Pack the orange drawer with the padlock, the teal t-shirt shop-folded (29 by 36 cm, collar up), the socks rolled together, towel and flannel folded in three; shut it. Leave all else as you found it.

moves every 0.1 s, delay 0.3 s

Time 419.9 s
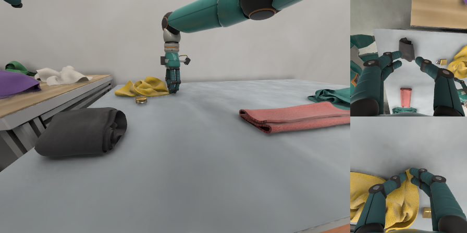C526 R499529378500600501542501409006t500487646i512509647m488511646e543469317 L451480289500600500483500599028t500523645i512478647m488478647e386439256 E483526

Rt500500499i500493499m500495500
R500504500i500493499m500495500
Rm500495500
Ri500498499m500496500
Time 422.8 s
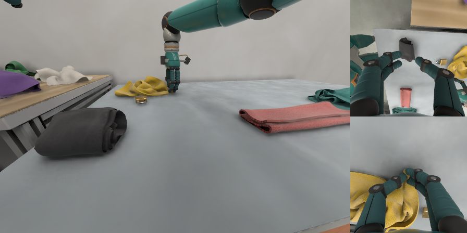C526 R499529378500600500541500409000t500488645i512501646m488502645e543469317 L451480289500600500483500599028t500523645i512478647m488478647e386439255 E483526

R506492497500502500500
R508493497499503500500
R509494497499503500500
R510495497500504500500
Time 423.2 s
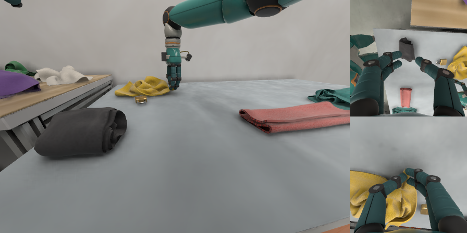C526 R501525377500600501540501408000t500488645i512501646m488502645e547467318 L451480289500600500483500599028t500523645i512478647m488478647e386439255 E483526

R512496496500504500500
R514496497499504500500
R515497497499504500500
R515498496500503500500
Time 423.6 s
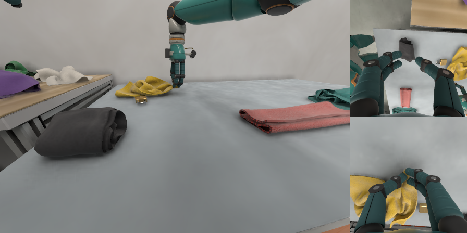C526 R506522375500600500534500406000t500488644i512501646m488502645e554467319 L451480289500600500483500599028t500523645i512478647m488478647e386439255 E483526

R514499496500503500500
R512499497
R509500498499502500500
R504500499
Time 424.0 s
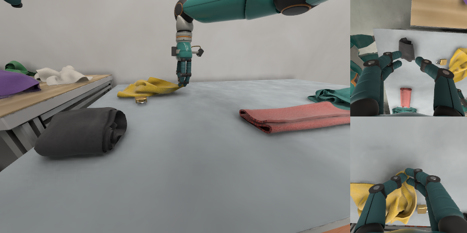C526 R512521373500600500530500404000t500488644i512501646m488502645e562467318 L451480289500600500483500599028t500523645i512478647m488478647e386439255 E483526

hold
hold
hold
hold
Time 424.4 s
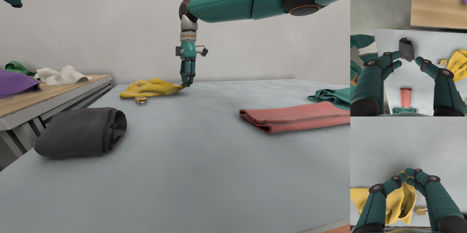C526 R514521373500600499528499404000t500488644i512501646m488502645e564467318 L451480289500600500483500599028t500523645i512478647m488478647e386439255 E483526

hold
R505500501
R511499501 L501501501
R519499501 L502501503
R524499500 L503501504
R527499500 L504502505
R528499499e524497495 L505503506
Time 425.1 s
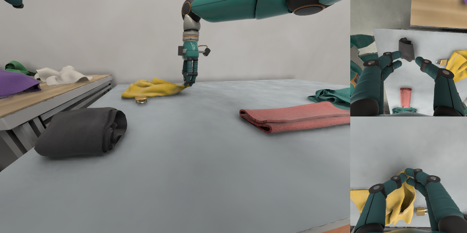C526 R519521373500600499528499404000t500488644i512501646m488502645e568467318 L452481290500600500483500599028t500523645i512478647m488478647e387439256 E483526

R529499498e525496494 L506503506
R529499497e525497493 L507503507
R528500496e525497492 L507503509
R527500495 L507503509
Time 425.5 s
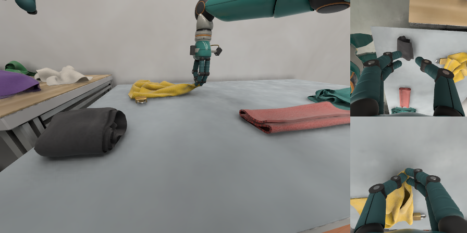C526 R531520372500600499528499404000t500488644i512501646m488502645e578466316 L454482292500600500483500599028t500523645i512478647m488478647e389440258 E483526

R527500494500502500500 L508503510
R527499493500504500500 L509503511
R528500491500506500500 L510504512
R527500490500506500500 L511505514
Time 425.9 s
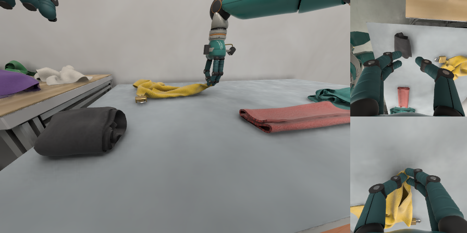C526 R545520370500600500526500404000t500488644i512501646m488502645e589465312 L457483297500600500483500599028t500523645i512478647m488478647e392441262 E483526

R527500488500506500500 L512505516
R527500487500506500500 L513505516
R526500486500506500500 L514505516
R524500485500505500500 L514506517
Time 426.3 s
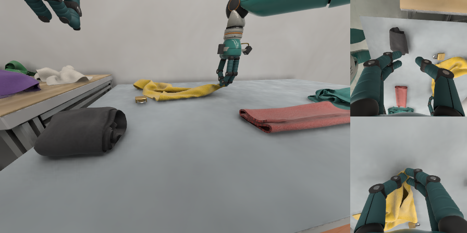C526 R557520364500600500518500402000t500488644i512501646m488502645e600463306 L462485304499600500483500599028t500523645i512478647m488478647e398442267 E483526

R522500483500504500500 L514506518500500499500
R521500482499504500500 L514505517
R519500481 L514506517
R519500480 L515506518
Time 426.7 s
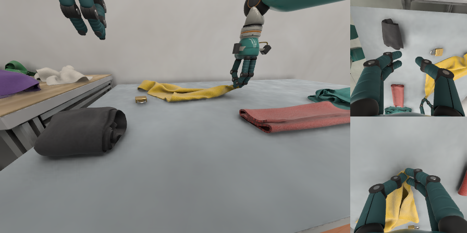C526 R566520358500600501511501401000t500488644i512501646m488502645e610460299 L468488310500600500483500599028t500523645i512478647m488478647e405443272 E483526

R518500478500500500500 L515506518
R518500477 L515505518
R516500478 L514505518
R513500479 L514505516
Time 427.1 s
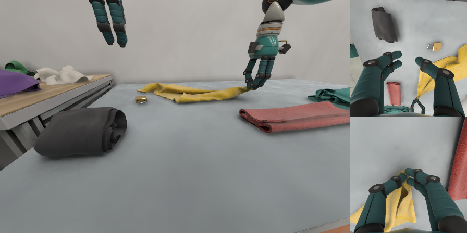C526 R575520348500600500509500400000t500488644i512501646m488502645e618456290 L475490319500600500483500599028t500523645i512478647m488478647e413445276 E483526

R509500483 L511505513
R507500488 L507503509
R504500494 L503502505
hold
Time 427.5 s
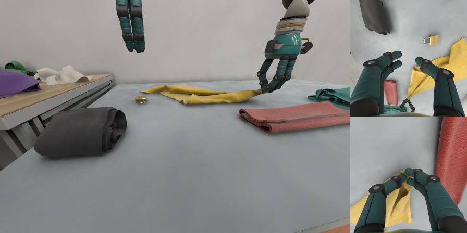C526 R580520340500600500509500400000t500488644i512501646m488502645e624450281 L480493325500600500483500599028t500523645i512478647m488478647e421446280 E483526

L500500500
hold
hold
hold
hold
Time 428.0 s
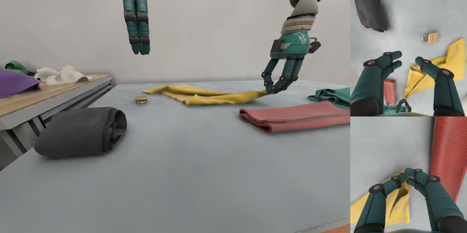C526 R580520339500600500509500400000t500488644i512501646m488502645e624448280 L481493326500600500483499599028t500523645i512478647m488478647e422446280 E483526

L505503502t500506500i500494500m500494500
L510505505
L517508509
L522511511
L526514513500499500500
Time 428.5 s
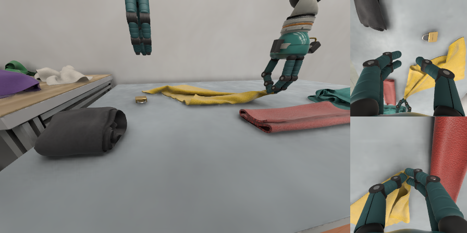C526 R580520339500600500509500400000t500488644i512501646m488502645e624449280 L483494327500600500483500599036t500527645i512474647m488474647e425446281 E483526

L527514514
L528514514
L528514514500500499500
L528514514
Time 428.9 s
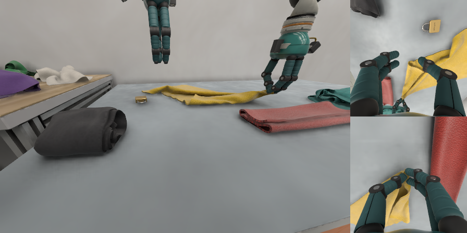C526 R580520339500600500509500400000t500488644i512501646m488502645e624449280 L495500333500600500482500598040t500529645i512472647m488472647e437449284 E483526

L527514513500499500500
L527514513
L525513513
L520510511
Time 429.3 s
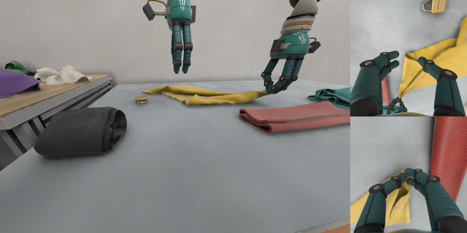C526 R580520339500600500509500400000t500488644i512501646m488502645e624449280 L507506339500600499481501598040t500529645i512472647m488472647e455452284 E483526

L513507507
L505504503
L501501501
hold
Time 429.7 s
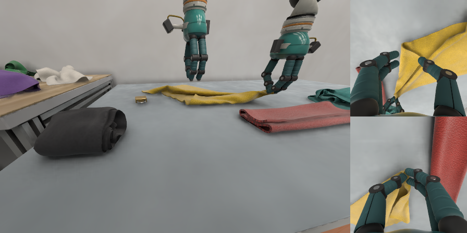C526 R580520339500600500509500400000t500488644i512501646m488502645e624449280 L514510342500600500481500598040t500529645i512472647m488472647e477455278 E483526

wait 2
R500500500
R498500500 L498500500 B500499500
R495500501 L495500500 B499497499
R493500501 L493500501 B498496498
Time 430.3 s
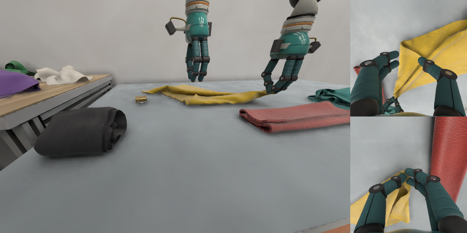C526 R580520339500600500509500400000t500488644i512501646m488502645e624449280 L515510342500600500481500598040t500529645i512472647m488472647e478456277 E483526

R492500501 L491499501500499500500 B497494497
R489500502501499500500 L489499500 B497492497
R486500503 L486500501 B497490497
R484500503500499500500 L484500501500499500500 B496489496
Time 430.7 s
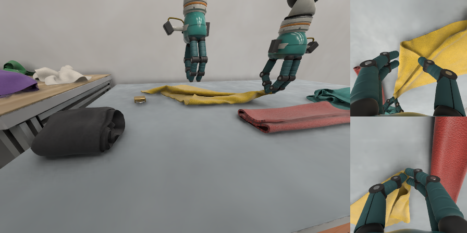C526 R578520339500600500509500400000t500488644i512501646m488502645e624450282 L512510343500600500481500598040t500529645i512472647m488472647e471455280 E483526

R483500503e492505512 L483500501 B495488495
R482500502500499500500e491503512 L482500500500499500500 B495487495
R481500502500499500500e491505512 L480500500 B495486495
R480501503e490511514 L479500501499499500500 B495486495
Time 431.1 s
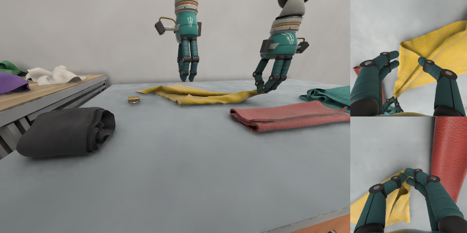C526 R571520340500600500511500401000t500488644i512501646m488502645e621453286 L505510343500600500480500598040t500529645i512472647m488472647e460455283 E483526

R479499504500499500500e489510514 L479499501 B494486494
R479500503e488508514 L479500500500499499500 B494485494
R479500502500499500500 L479499500500498500500 B494485495
R480500502 L480500501 B495486495
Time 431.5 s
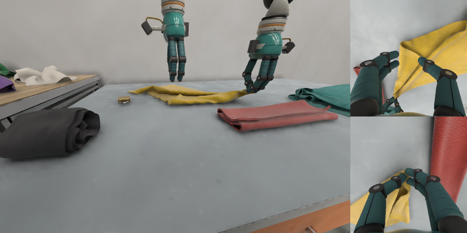C526 R563520342500600500512500401000t500488644i512501646m488502645e618456291 L497510343500600500478500598040t500529645i512472647m488472647e451455284 E483526

R481500503500499500500 L480501501500499500500 B495487495
R481500503 L481500500 B495487495
R483500501500499500500 L483499499500499500500 B495488495
R486500501 L486499500 B496489496
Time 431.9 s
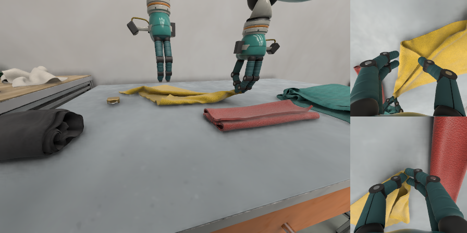C526 R554521343500600500513500401000t500488644i512501646m488502645e612460297 L488511344500600500477500597040t500529645i512472647m488472647e442455284 E483526

R487500501500499500500 L487500500500499500500 B497491497
R488500501 L489501500 B497493497
R492499501 L491500500 B498494498
R495499500 L494500500 B499496499
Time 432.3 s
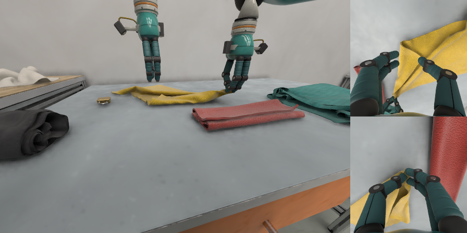C526 R546521344500600500515500401000t500488644i512501646m488502645e607462301 L481510344500600500475500597040t500529645i512472647m488472647e435455284 E483526

R497500501
R497501501 L497500500 B499499499
R496500499 L496499499
R496500498500499500500 L496500498 B500497499
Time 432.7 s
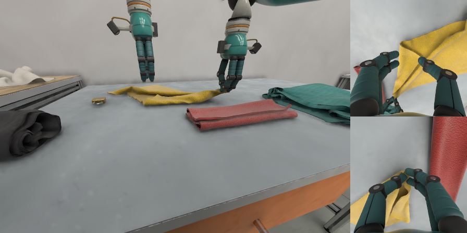C526 R544520344500600500515500401000t500488644i512501646m488502645e605463303 L478511344500600500475500597040t500529645i512472647m488472647e433455284 E483526

R495500499 L495500498500499500500 B501496499
R493500500 L494501498 B501494498
R491500499 L491500497 B500493498
R490500497 L490499496 B500492497
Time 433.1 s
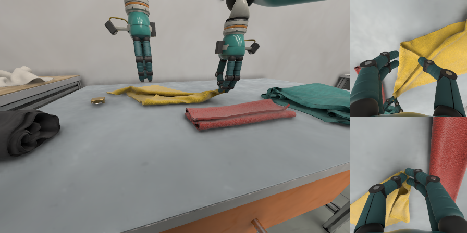C526 R542520344500600500516500401000t500488644i512501646m488502645e604463304 L476510343500600500475500597040t500529645i512472647m488472647e431455284 E483526

R489500496500499500500 L489499496 B500491497
R487500497 L486500496500499500500 B501489496
R485500497500499500500 L485501495 B501488496
R484500497 L484500495500499500500 B501488496
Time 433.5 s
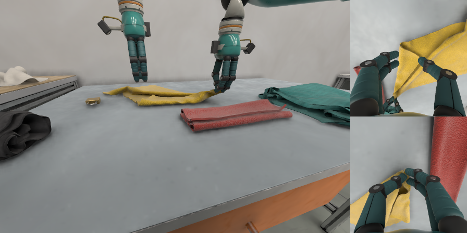C526 R538520343500600500516500401000t500488644i512501646m488502645e602464305 L472510342500600500474500597040t500529645i512472647m488472647e426455283 E483526

R483500496500499500500 L483500494 B501487496
R481500495 L481500493500499500500 B501486495
R481500495500499500500 L481500493 B500485495
R481500495e486500507 L481500493500499500500 B500484495
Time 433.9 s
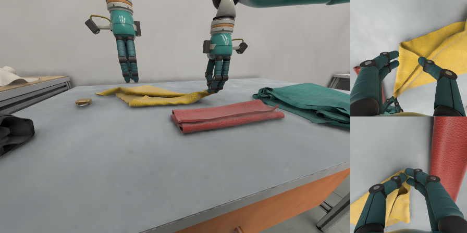C526 R531520342500600500518500402000t500488644i512501646m488502645e597466308 L466510340500600500473500596040t500529645i512472647m488472647e419455280 E483526

R480500494500499500500e485499507 L480500492 B501484495
R480500495 L479500492499499500500 B501484494
R479500495500499500500 L479500493499498500500 B501484494
R479500494 L479500492 B501483495
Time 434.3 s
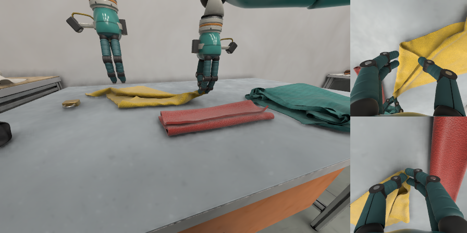C526 R521520339500600500520500402000t500488644i512501646m488502645e590466312 L456510336500600500471500596040t500529645i512472647m488472647e409455277 E483526

R479500494500499500500 L480500491500499500500 B501483495
R479500494500498500500 L480500492500499500500 B501484494
R480500494 L480500492500499500500 B501484494
R480500494500499500500 L480500492500499500500 B501484495
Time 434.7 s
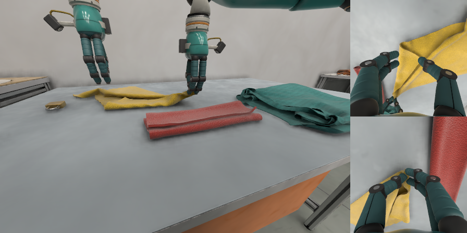C526 R513520337500600500521500402000t500488644i512501646m488502645e584467314 L448510333500600500469500595040t500529645i512472647m488472647e403455273 E483526

R481500495 L481500492 B501485495
R482500495500499500500 L482500493500499500500 B500486495
R483500495 L483500493 B500487496
R484500494 L484500493500499501500 B501487496
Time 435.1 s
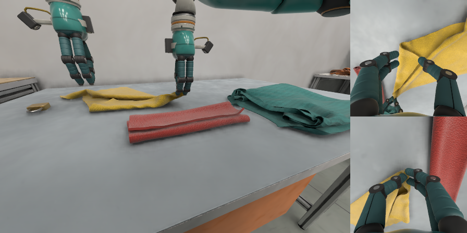C526 R504521335500600500523500403000t500488644i512501646m488502645e576469316 L439510330500600500468500595040t500529645i512472647m488472647e395455268 E483526

R485500495500499501500 L485500493 B501488496
R487500497 L486501494499499500500 B501489496
R488499496500499500500 L488500495 B500490497
R489499496 L490499495500499500500 B500492497
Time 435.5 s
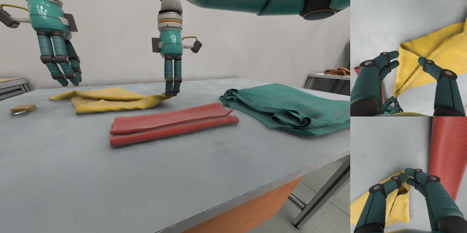C526 R496521332500600500524500403000t500488644i512501646m488502645e568469317 L431510326500600500467500594040t500529645i512472647m488472647e390455263 E483526

R491500496 L492499496 B500493497
R493500498 L492500497 B501494498
R494500499 L494501498 B501495499
R496500499 L497500499 B500497499
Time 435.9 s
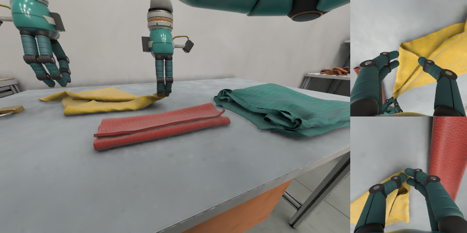C526 R492520331500600500525500403000t500488644i512501646m488502645e564470318 L427510324500600500465500594040t500529645i512472647m488472647e387455260 E483526

R498500499 L498500499
hold
hold
hold
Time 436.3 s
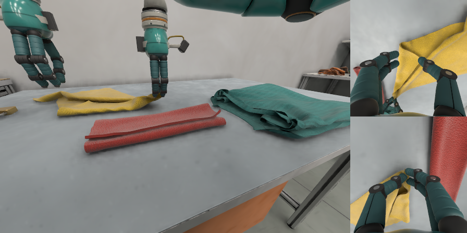C526 R490520331500600500525500403000t500488644i512501646m488502645e562470318 L424510323500600500465500594040t500529645i512472647m488472647e386455259 E483526

hold
hold
L500500500500503500500t500495500i500506500m500506500
L500501501500506500500
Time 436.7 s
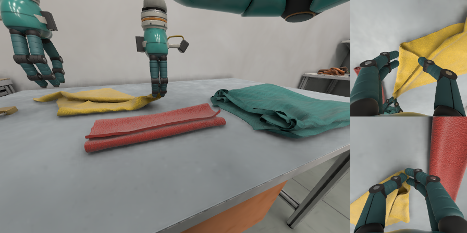C526 R490520330500600500525500403000t500488644i512501646m488502645e562470318 L424510323500600500465500594040t500529645i512472647m488472647e386455259 E483526

L501502502500509500500t500495500
L502502502500512500500t500496499i500503499m500504499
L502502503500514500500t500499500i500501500m500501500
L501502503500515500500
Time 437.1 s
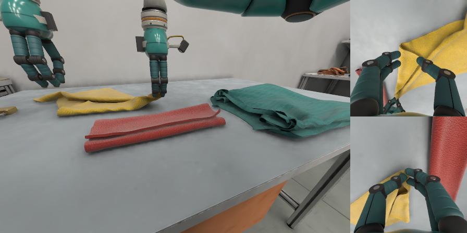C526 R490520330500600500525500403000t500488644i512501646m488502645e562470318 L424511324500600500473500596030t500524645i512477647m488477647e386455259 E483526

L501503503500515500500
L501503503501515500500
L501502503501515500500
L501502502500515500500
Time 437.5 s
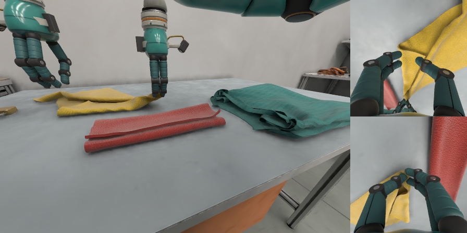C526 R490520331500600500525500403000t500488644i512501646m488502645e562470318 L425512325500600499495501600028t500523645i512478647m488478647e387456260 E483526

L502502502500516500500
L502503503500516500500
L501503503500515500500
L501502503500515500500
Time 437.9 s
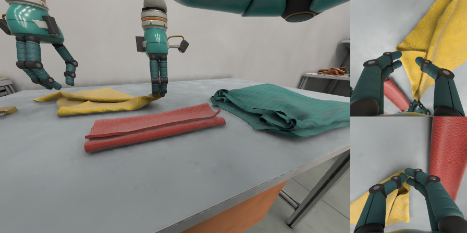C526 R490520331500600500525500403000t500488644i512501646m488502645e562470318 L426513326500600500522500598029t500523645i512478647m488478647e388457261 E483526

L501502503501515500500
L502502503501515500500
L502503502500515500500
L501503502500515500500
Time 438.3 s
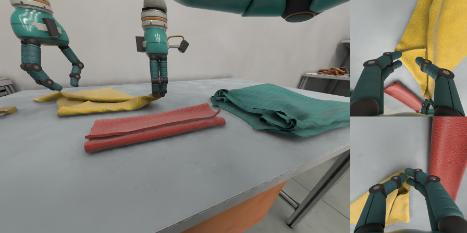C526 R490520331500600500525500403000t500488644i512501646m488502645e562470318 L426514327500600500541500591029t500523645i512478647m488478647e389458262 E483526

L501503503500515500500
L501502503500516500500
L501502502500516500500
L501503502500515500500
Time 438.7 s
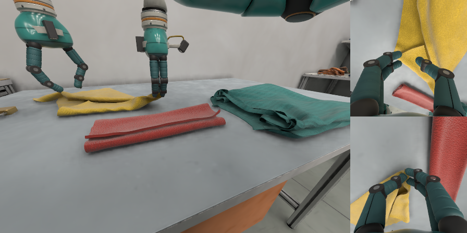C526 R490520331500600500525500403000t500488644i512501646m488502645e562470318 L427515329500600500564500577029t500523645i512478647m488478647e390459263 E483526

L501503503500515500500
L502503503500515500500
L502502503501515500500
L501502503501515500500
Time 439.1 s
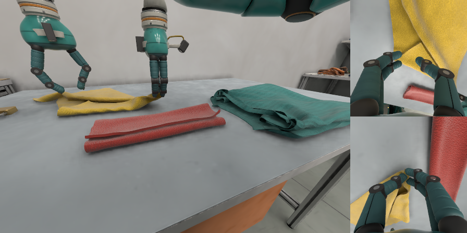C526 R490520331500600500525500403000t500488644i512501646m488502645e562470318 L427516330500600500578500562029t500523645i512478647m488478647e391460264 E483526

L501502502500515500500
L502503502500515500500
L501503503500515500500
L501502503500516500500
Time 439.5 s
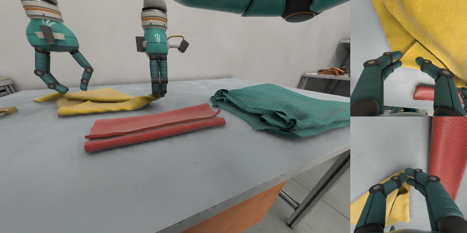C526 R490520331500600500525500403000t500488644i512501646m488502645e562470318 L428517331500600500591500542029t500523645i512478647m488478647e392460265 E483526

L502502503500516500500
L502503503500515500500
L501503503500515500500
L501502502501515500500
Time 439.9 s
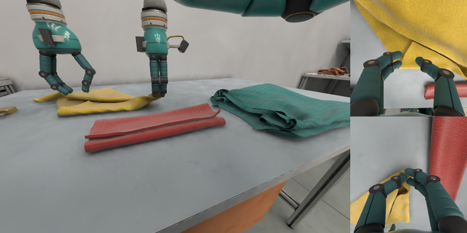C526 R490520331500600500525500403000t500488644i512501646m488502645e562470318 L429519332500600500599500517029t500523645i512478647m488478647e393461266 E483526

L501502502501514499500
L501502502500513499500
L501502502500510500500
L501501502500507500500
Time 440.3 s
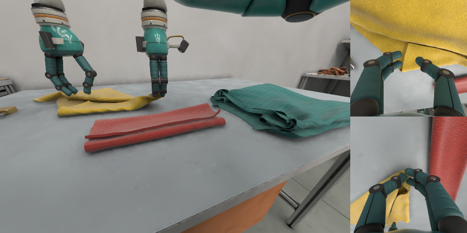C526 R490520331500600500525500403000t500488644i512501646m488502645e562470318 L429520333501600500600499495029t500523645i512478647m488478647e393462267 E483526

hold
hold
hold
L501507500
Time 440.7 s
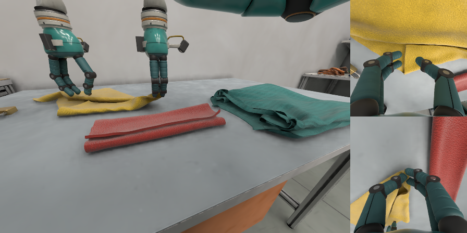C526 R490520331500600500525500403000t500488644i512501646m488502645e562470318 L430520334501600500599499486029t500523645i512478647m488478647e394462267 E483526

L501514500
L502517499e500504500
L501515499
L501509500
